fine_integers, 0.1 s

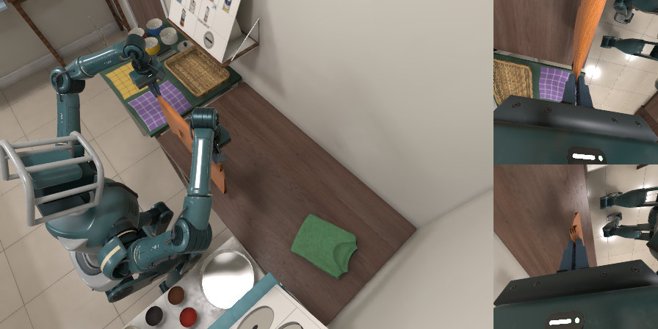R 443 -190 353, -1 0 -100, -100 4 1, 3. L 459 196 354, -1 0 -100, -100 3 1, 5. Base. Camera 246 -623 1143, 28 39 -88, 74 -67 -5
44349,-18963,35307,21727,-22615,-132,333,45865,19583,35360,21823,-22558,-135,461,0,0,0

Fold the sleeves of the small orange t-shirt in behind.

44229,-19036,36207,21720,-22611,-122,0,45767,19605,36360,21829,-22568,-142,671,-20,13,1
